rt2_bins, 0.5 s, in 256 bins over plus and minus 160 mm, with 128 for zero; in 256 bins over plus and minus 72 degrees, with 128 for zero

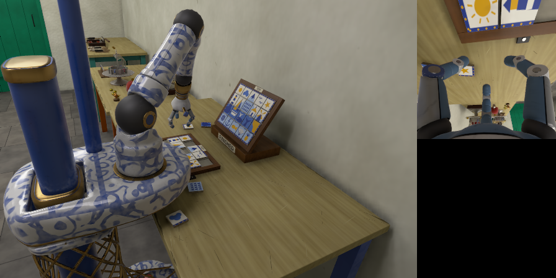R 344 440 72, 1 27 -96, -82 56 15, 72, tips 0 -44 147, 39 22 147, -38 22 146. Base. Camera -67 -715 626, 39 79 -47, 90 -43 4

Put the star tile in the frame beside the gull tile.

0 177 180 119 125 127 118 126 128 128 128 128 128 128 128 128 128 128 128 128
